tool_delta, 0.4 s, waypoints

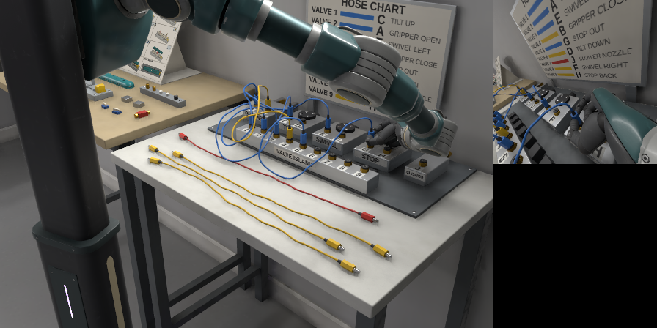R 290 535 1148, -73 53 42, 46 -7 89, 1, tips 18 36 105, 18 59 108, 6 45 62, -10 44 56, -22 42 50. Base. Camera 600, -1 46 89, 100 2 0

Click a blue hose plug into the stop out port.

R494497504501500501499t501516492i504482488m500500500r500499500l500500500 B500500500
